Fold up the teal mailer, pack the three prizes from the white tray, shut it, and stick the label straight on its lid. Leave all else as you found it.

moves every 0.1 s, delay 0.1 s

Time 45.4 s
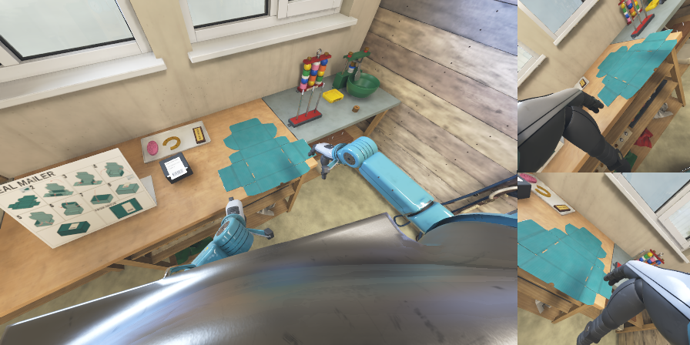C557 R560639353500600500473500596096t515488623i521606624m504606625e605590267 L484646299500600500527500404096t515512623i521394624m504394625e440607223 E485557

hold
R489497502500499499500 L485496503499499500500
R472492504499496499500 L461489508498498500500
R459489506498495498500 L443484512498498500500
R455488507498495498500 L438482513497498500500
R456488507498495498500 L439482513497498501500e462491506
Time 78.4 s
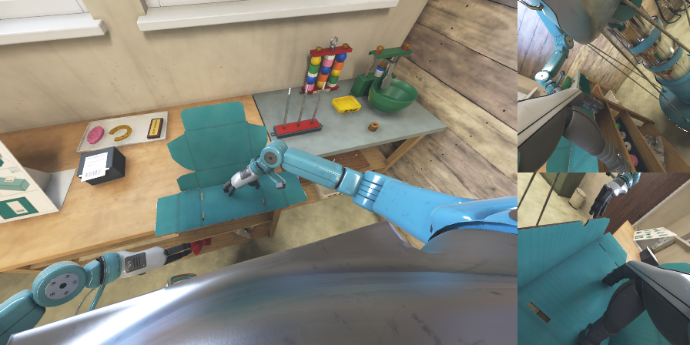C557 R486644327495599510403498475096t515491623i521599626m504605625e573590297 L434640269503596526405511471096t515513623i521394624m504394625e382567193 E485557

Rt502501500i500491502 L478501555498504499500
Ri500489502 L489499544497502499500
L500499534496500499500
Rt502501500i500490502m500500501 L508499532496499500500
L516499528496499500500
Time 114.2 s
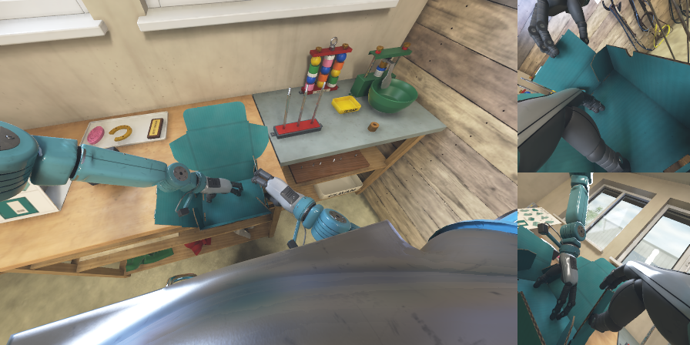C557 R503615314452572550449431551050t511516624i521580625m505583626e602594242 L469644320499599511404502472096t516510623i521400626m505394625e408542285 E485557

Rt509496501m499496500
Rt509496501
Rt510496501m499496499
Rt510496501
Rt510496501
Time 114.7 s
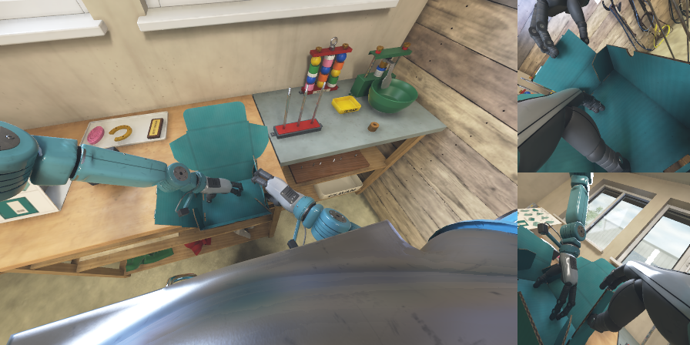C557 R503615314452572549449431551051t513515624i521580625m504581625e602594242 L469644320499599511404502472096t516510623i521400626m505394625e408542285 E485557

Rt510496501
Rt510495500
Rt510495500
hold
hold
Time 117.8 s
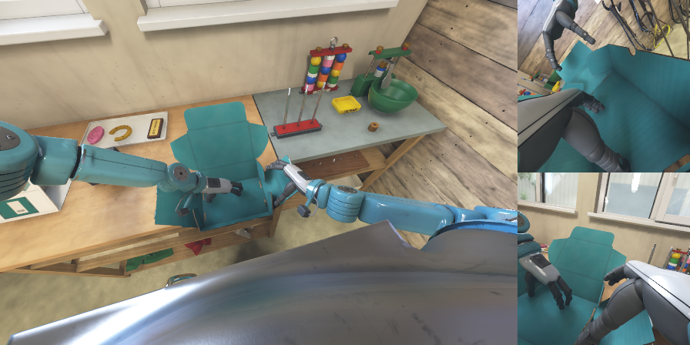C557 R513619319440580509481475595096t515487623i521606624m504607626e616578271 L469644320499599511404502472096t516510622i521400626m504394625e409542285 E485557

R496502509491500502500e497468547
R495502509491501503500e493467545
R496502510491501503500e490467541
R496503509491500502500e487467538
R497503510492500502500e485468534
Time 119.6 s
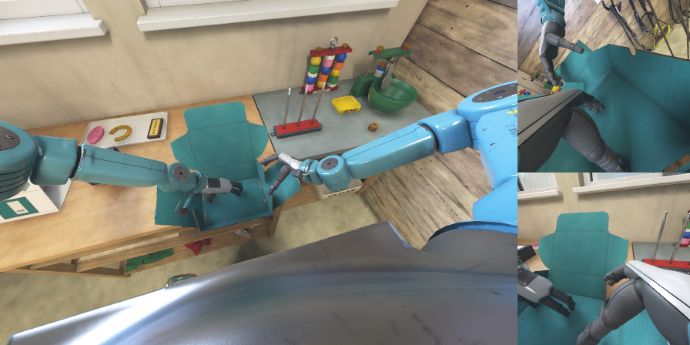C557 R509621328433573486484504599096t515487623i521607624m504607625e604545311 L469644320499599511404502472096t516510622i521400626m504394625e409542285 E485557

Rt501480487i500519487m500516489
Rt500482486i500517486m500516488
Rm500512490
Rm500509493
Rt500498498
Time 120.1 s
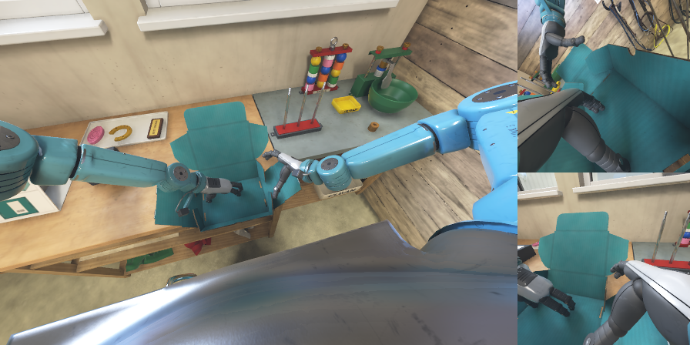C557 R509621328433573486485504599096t515465607i521629608m504627611e604545311 L469644320499599511404502472096t516510622i521400626m504394625e409542285 E485557

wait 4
Li500510502
hold
hold
Li501510502m501500500
hold
hold
hold
R498512500
R496523500
R492521499501500500500 Lm500500501
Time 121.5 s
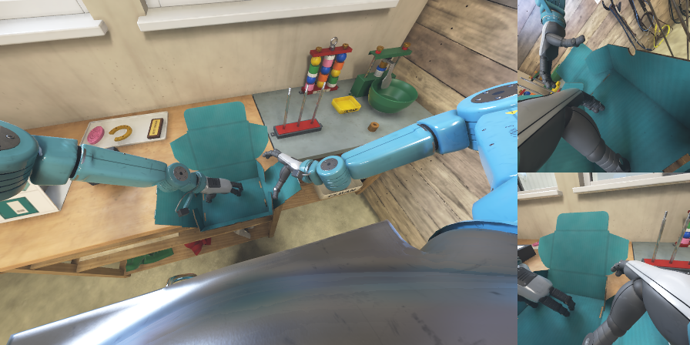C557 R508622328433573486484504599096t515463606i521630607m504631608e603546311 L469644320499599511404502472096t516510622i521400626m504393625e409542286 E485557

R488512498
R488507497501499500500
R490506495
R496505492
R501503490
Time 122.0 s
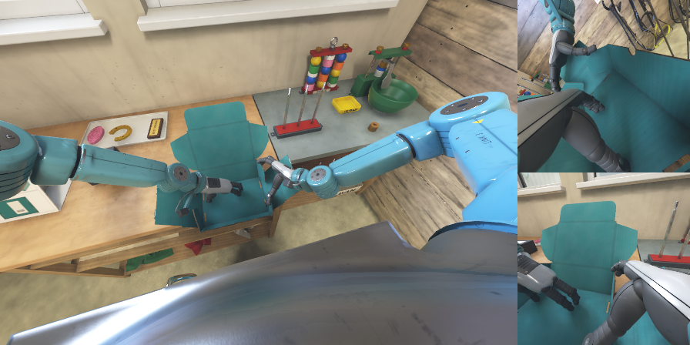C557 R503629326433573487483503599096t515463606i521630607m504631608e598552313 L469644320499599511404502472096t516510622i521400626m504393625e409542285 E485557

R503502489
R503502489499499500500m501499501
R502502489498499500500
R502502490498500500500i498499500m501498501
R502502491498500500500
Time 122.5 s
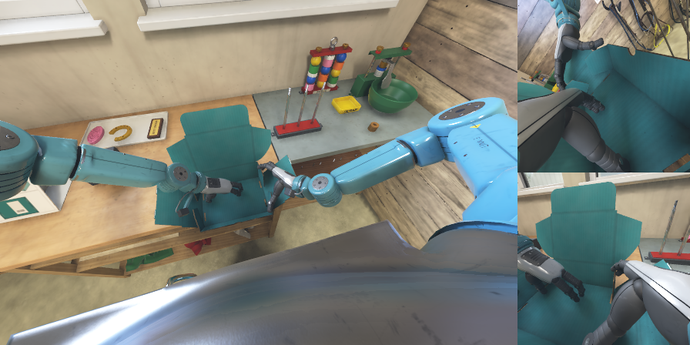C557 R504630320433573486483503598096t515463606i522630607m504632608e599554312 L469644320499599511404502472096t516510622i521400626m504394625e409542285 E485557

R503503491497500499500
R503503491497500499500m501498501
R502504492
R502506495501498501500m501497501
R502509499505497502500i498500500
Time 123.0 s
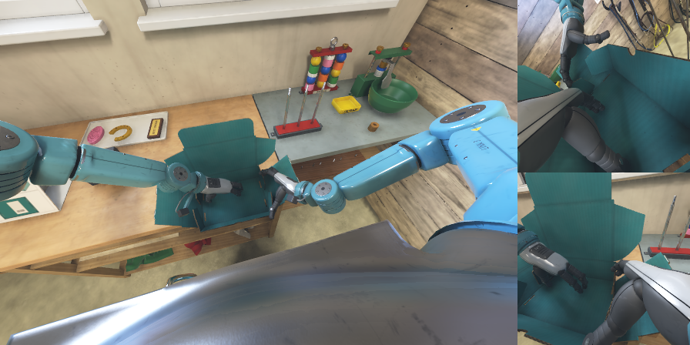C557 R506631315434573484483506598096t515463606i522629607m504631608e600555311 L469644320499599511404502472096t516510622i521400626m504394625e409542285 E485557

R501511502510498503500
R500512502512500503500i497500500
R500508501508500502500
Rt495501501i497500500m502499501 Lm500501500
R498505505i497500500
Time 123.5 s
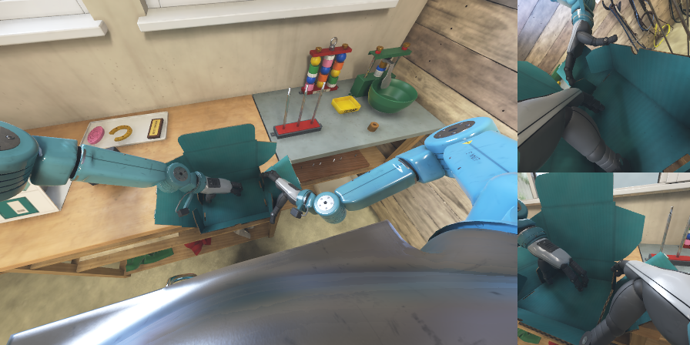C557 R506634314431572492480492598096t521462605i521630607m504629608e601561307 L469644321499599511404502472096t516510622i521400626m504394625e408542286 E485557

Rt493502501m501500500
Rt492502501i497499500m501501500
Rt491502501
Rt490502501
Rt490502501i498498501
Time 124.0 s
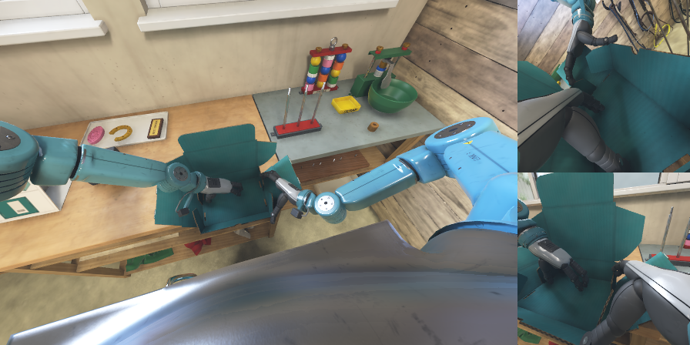C557 R506634314431572492480492598096t520463606i521631606m504630608e601561307 L469644321499599511404502472096t516510622i521400626m504394625e408542286 E485557

Rt489502501
Rt489503501i498498502m501501500
hold
Rt489503501 Li502510502
Ri498497502
Rt490503501
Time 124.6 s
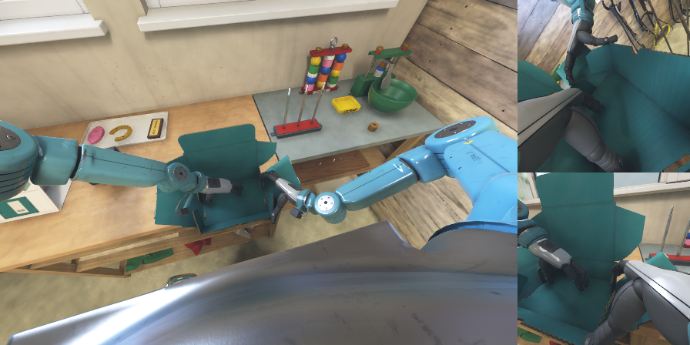C557 R506634314431572491480493598096t516463606i521631606m505631608e601561308 L469644321499599511404502472096t516510622i521400626m504394625e409542286 E485557

Rt490503501m500500499
hold
Ri498497502m499500500
Ri499496502
Rt490504502
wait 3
R499505508t495505504i499495504m500496503
R499504510503501501500t498510508i500491508m500490508
R499504512503502501500t499513510i500489510m500487510
R499504511502502500500i499488509m500488509
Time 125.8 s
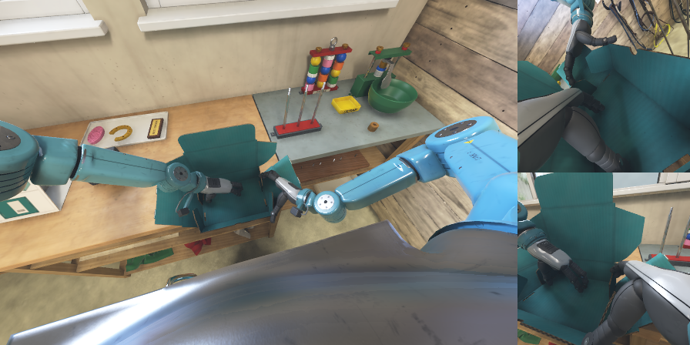C557 R506633315431572492481492598096t519463606i522626611m504625613e601560308 L469644321499599511404502472096t516510622i521400626m504394625e409542286 E485557

R499504511t496513510i498493505m500495504
R499504510501501500500t495513510i498491505m500495503
R500505510501502500500t494514509m500497502
R499505510t494512508i497495502m500498500
R499505510500502500500t494503501i497497501m500499500
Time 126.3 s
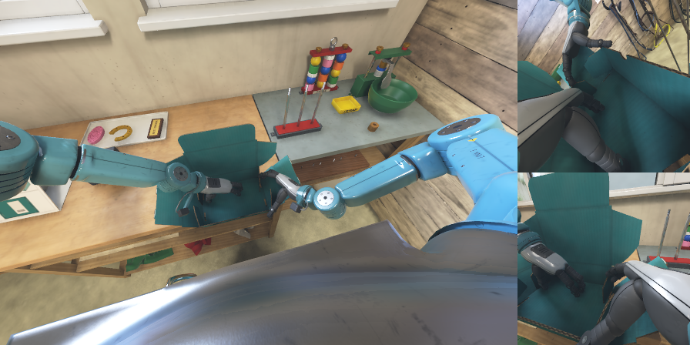C557 R507632318431572494482491598096t521471614i525615619m504614621e602559308 L469644321499599511404502472096t516510622i521400626m504394625e408542286 E485557

R499504508499502500500t497503501i496495502m500497501
R500503506
Rt499504501i497496502m501496502
Rt500505502i497496502m501496502
Rt500506502i497495502m501496502 Lm499501500
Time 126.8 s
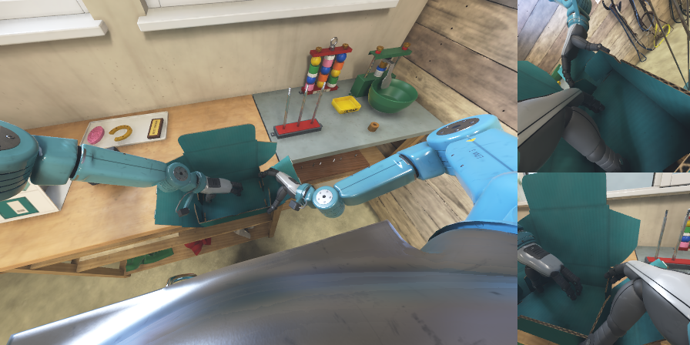C557 R507632320431572496484491598096t515477616i524610621m503612621e601560308 L469644320499599511404502472096t516510622i521400626m504394625e409542286 E485557

Rt500506503i497494502m501495502
Rt500507503i497493503m501494502
Rt500507503i497493503m501494502
R499504501t500508503i497492503m501493502
Rt500505502
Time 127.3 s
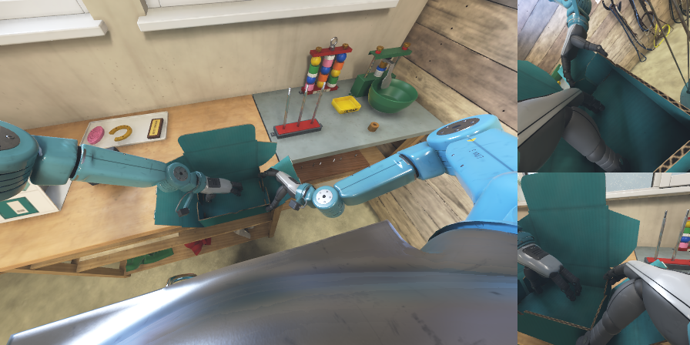C557 R507632320431572496485490598096t516485620i524606623m503609623e601559308 L469644320499599511404502472096t516510622i521400626m503394625e409542286 E485557

Rt500501500i497495502m501495502
Rt499498499i496496501m501496502 Lm501500500
Rt499497499i496498501m501497502
Rt499497499
Rt500498499 Lm500499500
Ri496498501
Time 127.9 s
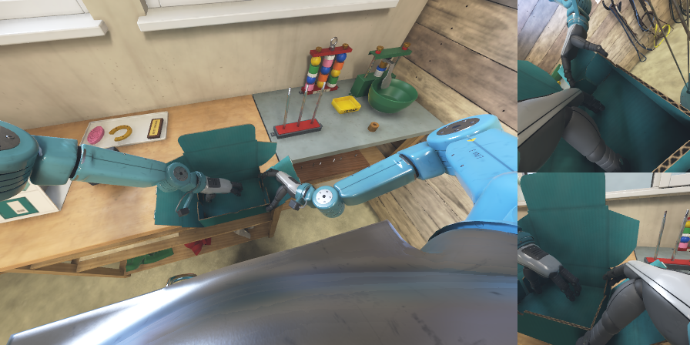C557 R507632320431572496485490598096t515482619i525606624m503607625e601560308 L469644320499599511404502472096t516510622i521400626m504394625e409542286 E485557

Rt500499500
Rt500499500i496498501
Ri496499500m502498500
hold
hold
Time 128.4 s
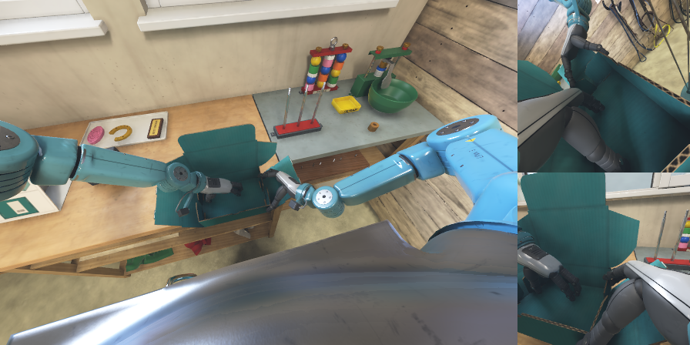C557 R507632320431572497485490598096t515479618i525606624m503607625e601560308 L469644320499599511404502472096t516510622i521400626m504393625e408542286 E485557

L497487497t500486503i500509501m500505500
L497461497t499482502i500511500m500511500
L498439501t498483502i499507499m500512500
L494436499t499489500i500506499m500512500e495439493
L481444496t500492500i500509499m500512500e476455479
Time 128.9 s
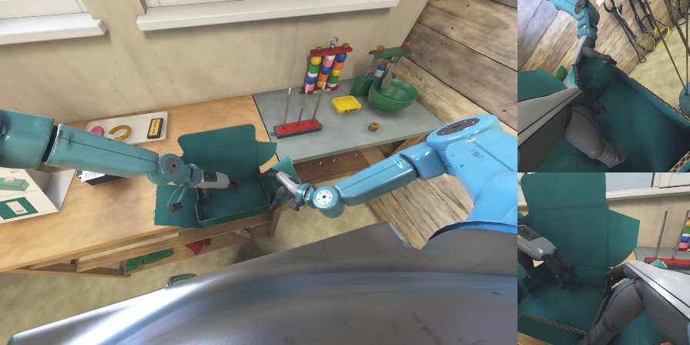C557 R507632320431572496485490598096t515479618i525606624m503607624e601559307 L469630319497599510404500472072t515494624i521411626m504403625e408527286 E485557

L465455492t500494500i500509500m500512500e459474467
L451470486t499500500i500504500m500512500e446494456
L445482481t500498500i500503500m500505500e440513446
L442493478t500502500i500501500m500501500e441529438
L441499477500500499500t501488499i500510499m500502500e450538432
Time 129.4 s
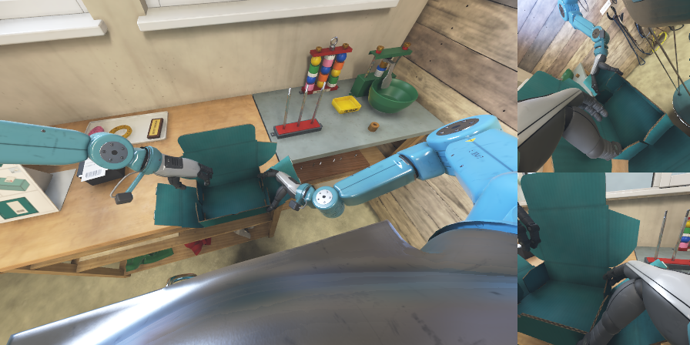C557 R507632320431572496485490598096t515479618i525606624m503607624e601560307 L450609313497599510404500472052t515487625i521420626m504419625e387516267 E485557

L442507476501499492500t500499500i500501500e460550426
L444514477503498483500t500492499i500504499m500504499e473548429
R499503500 L450519480505497475500t500504500i500495500m500501500
R499502500 L460522484506496471500t500503500
L470520490507496474500
